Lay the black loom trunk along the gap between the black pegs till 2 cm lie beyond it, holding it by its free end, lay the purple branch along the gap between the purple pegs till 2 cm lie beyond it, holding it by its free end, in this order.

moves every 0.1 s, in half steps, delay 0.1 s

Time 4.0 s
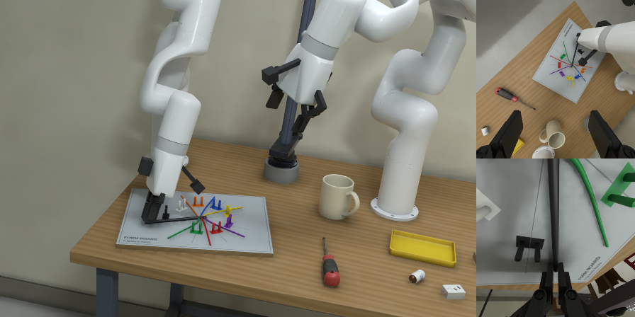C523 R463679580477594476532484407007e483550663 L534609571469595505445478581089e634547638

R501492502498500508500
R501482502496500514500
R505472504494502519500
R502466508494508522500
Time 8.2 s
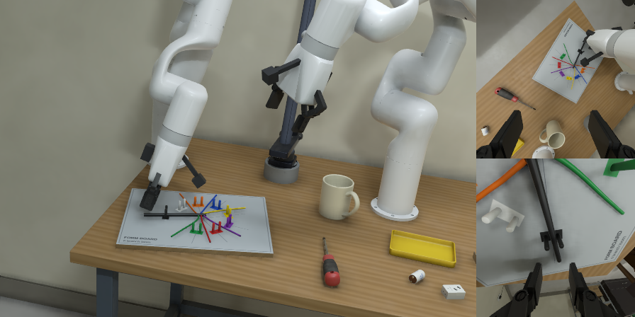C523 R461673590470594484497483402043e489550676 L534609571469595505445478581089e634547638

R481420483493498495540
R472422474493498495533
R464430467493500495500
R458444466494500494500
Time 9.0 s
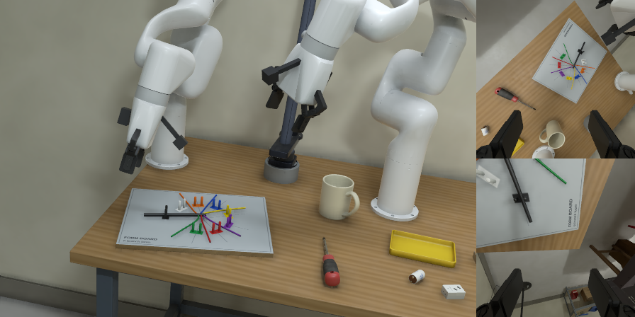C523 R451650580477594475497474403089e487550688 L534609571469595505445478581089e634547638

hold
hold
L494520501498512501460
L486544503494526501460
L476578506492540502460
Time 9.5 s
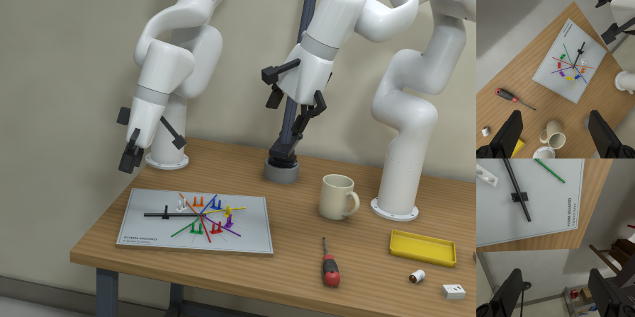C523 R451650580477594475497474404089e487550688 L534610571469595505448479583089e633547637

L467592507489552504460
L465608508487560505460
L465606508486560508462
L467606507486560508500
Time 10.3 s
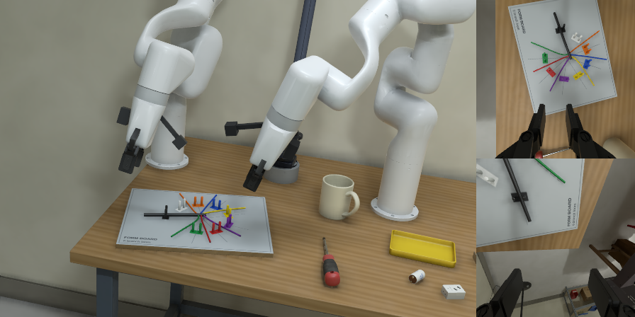C523 R451650580477594475497474404089e487550688 L521651573470594514525494597030e613546623

L480588509487550509500
L489566504490536508500
L494544501494522506500
L496522500497510504500
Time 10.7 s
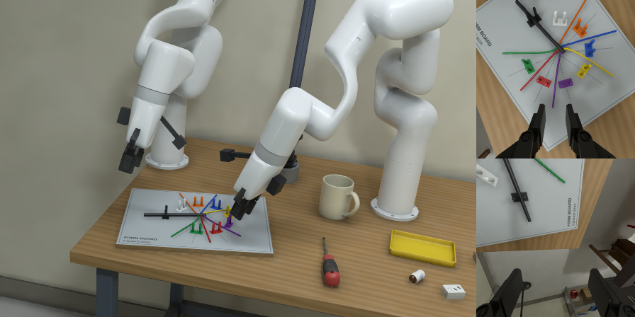C523 R451650580477594475497474404089e487550688 L517669575470594517556503583030e600549616

L498506501499504503500
hold
hold
L497510499500502500485
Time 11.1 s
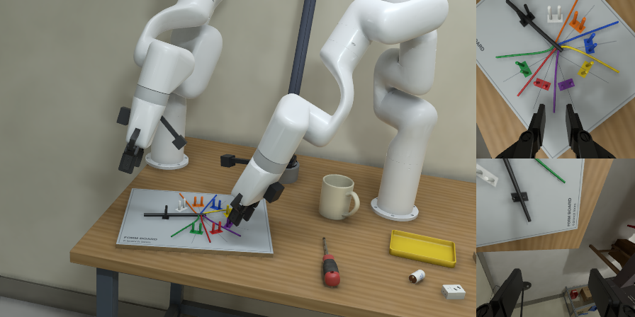C523 R451650580477594475497474404089e487550688 L516671575469594517560505579030e598550615

L492520498500504500500
L493530499500504500500
L493528499500504500500
L496524500
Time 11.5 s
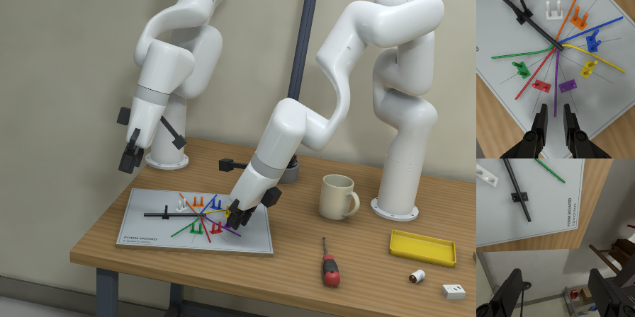C523 R451650580477594475497474404089e487550688 L515675575470594518562505578019e595552613

L496518502
L496510502
L497506504498500501485
L496500502498500501500
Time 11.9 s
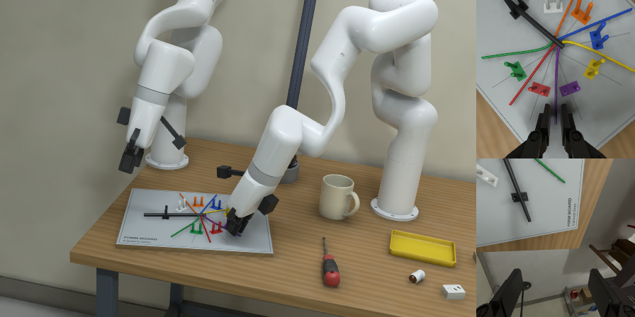C523 R451650580477594475497474404089e487550688 L515679575470594519563505577015e592553612

L497500504
L498500501
hold
hold
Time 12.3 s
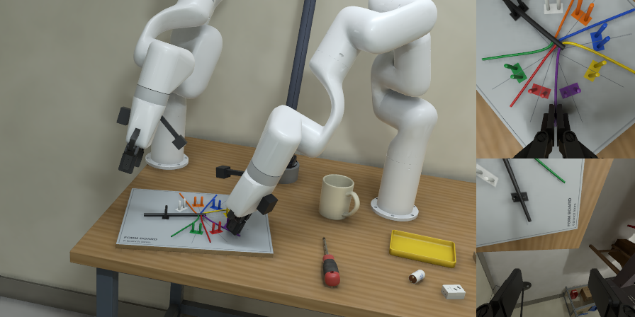C523 R451650580477594475497474404089e487550688 L514679575470594518563505577003e592553612

hold
hold
L500492500
L498482501
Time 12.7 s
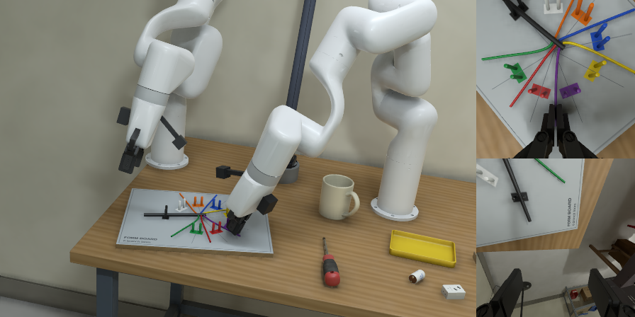C523 R451650580477594475497474404089e487550688 L514679575470594518563505577003e592553612

L497468504500498500500
L498464508500496500500
L499462510500492500500
L499466514502488499500
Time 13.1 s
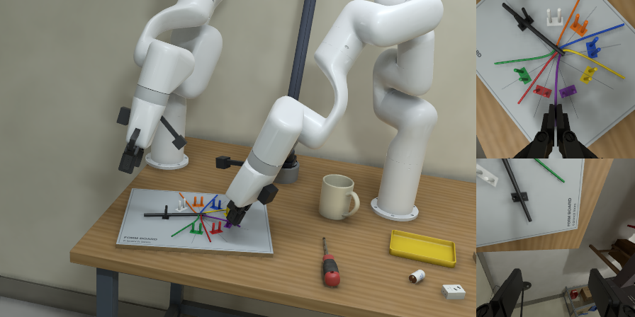C523 R451650580477594475497474404089e487550688 L513673576469594517561506579003e595551614

L502472520502480499500
L505484522500474500500
L512496521500470500500
L511500519500472500500
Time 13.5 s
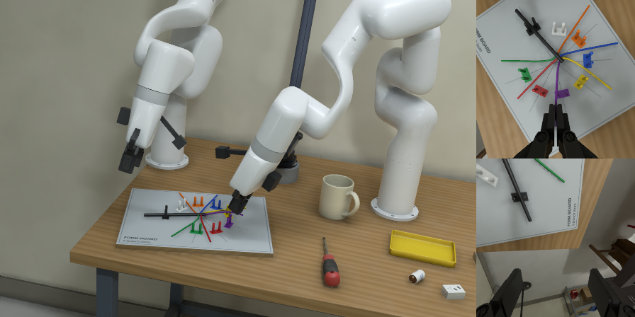C523 R451650580477594475497474404089e487550688 L514668580467594513548505587003e601549618

L510504515500478500500
L507506512500486500500
hold
hold
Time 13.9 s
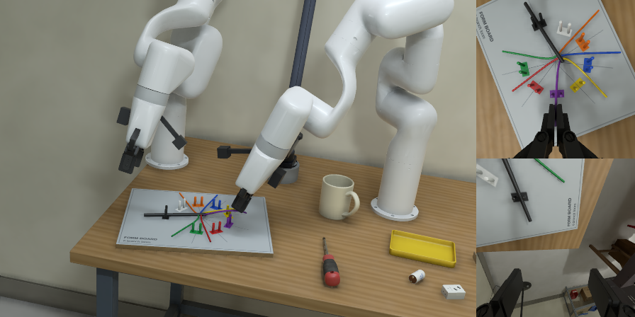C523 R451650580477594475497474404089e487550688 L516669583466594508536505593003e603548621

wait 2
L504508498
L507516496
L509524495
L507528496
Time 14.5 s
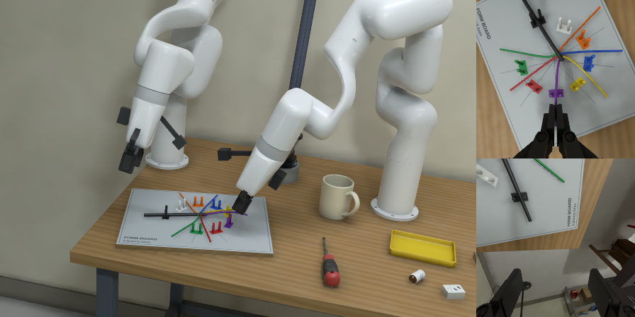C523 R451650580477594475497474404089e487550688 L517670583466594508536505593003e602548620

L505532497
L506532499
L502526499
L502520499
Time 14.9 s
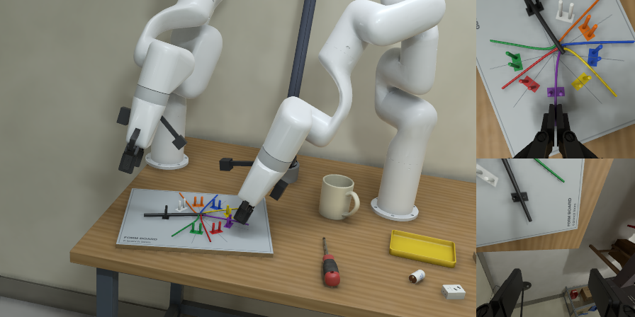C523 R451650580477594475497474404089e487550688 L518677582466594508536505593003e598550618

L500510500
hold
L500500500
hold
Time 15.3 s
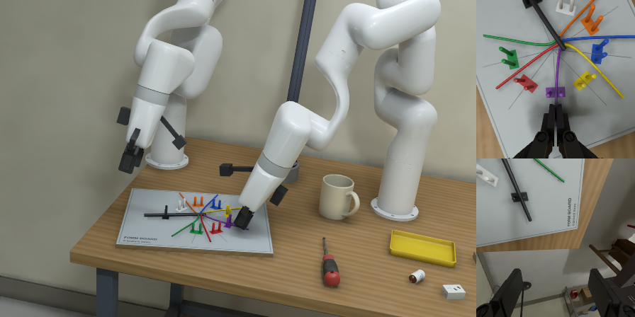C523 R451650580477594475497474404089e487550688 L518679582466594508536505593003e596550617

L500500500500500500519
hold
hold
hold
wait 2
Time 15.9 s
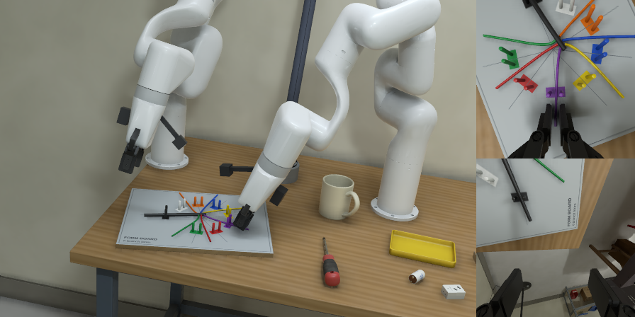C523 R451650580477594475497474404089e487550688 L518679582466594508536505593015e596550617

L500498500500500500540
L500484500497500499540
L502462499496498500540
L507432496494498501540
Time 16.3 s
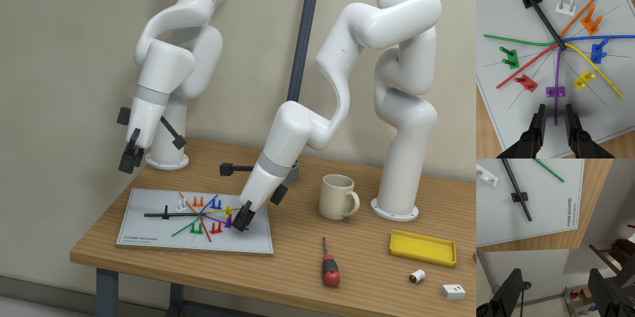C523 R451650580477594475497474404089e487550688 L518678582466594508536505593032e597550617

L518412490493498499540
L529402486491500500539
L545408482490498499500
L550430479
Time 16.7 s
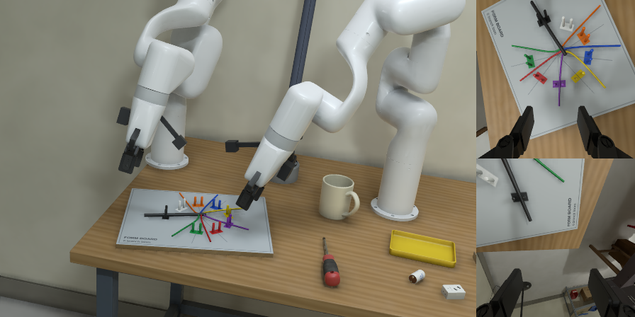C523 R451650580477594475497474404089e487550688 L521661581465594502535511593067e613546624

L541454484496500497500
L527480492
hold
L500500500500500500500
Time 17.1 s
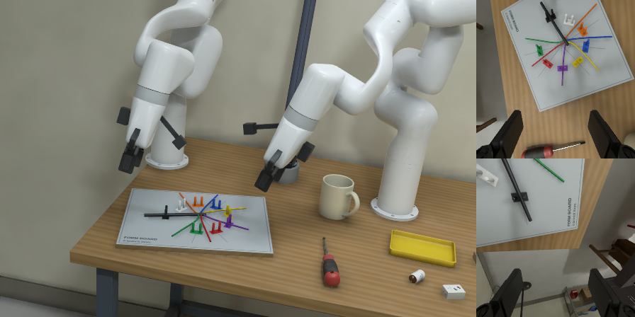C523 R451650580477594475497474404089e487550688 L530651578466594498534515593089e626546631

hold
hold
hold
hold
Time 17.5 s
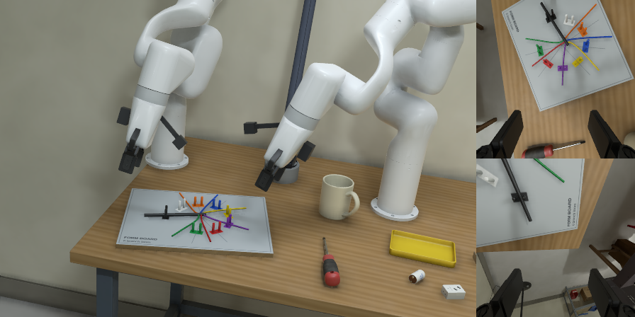C523 R451650580477594475497474404089e487550688 L530650578466594498534515593089e626546631

hold
L500500500
hold
hold
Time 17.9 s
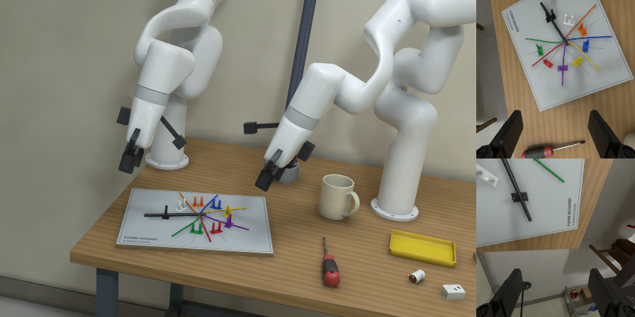C523 R451650580477594475497474404089e487550688 L530651578466594498534515593089e626546631

done
